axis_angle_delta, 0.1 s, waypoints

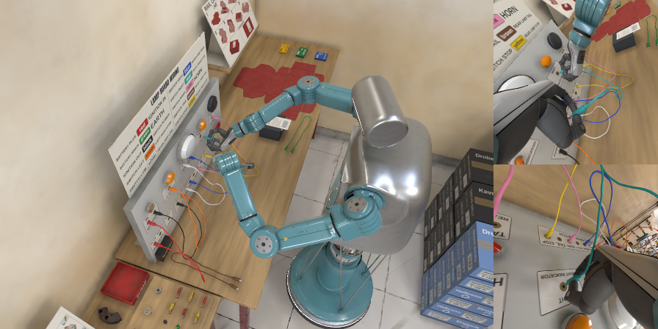R 694 -66 241, 100 0 -6, -4 71 -70, 1, tips 18 35 106, 19 56 108, 7 45 63. L 554 102 246, 0 0 -100, -66 75 0, 0, tips 18 -38 105, 20 -58 107, 6 -45 63. Base. Camera 200 877 1329, 20 -61 -77, -95 -32 0

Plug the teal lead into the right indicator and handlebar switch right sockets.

right position: 0.4 0.0 0.0; gripper: 0.0; thumb: 0.3 1.8 -1.0; index: 0.5 -1.9 -1.6; middle: 0.0 0.0 0.0
left position: 0.0 0.0 0.0; rotation: -0.07 0.42 0.90 0.6; thumb: 0.1 -1.2 -0.6; index: 0.2 1.2 -0.7; middle: 0.0 0.1 0.0
base: -0.1 0.0 0.0
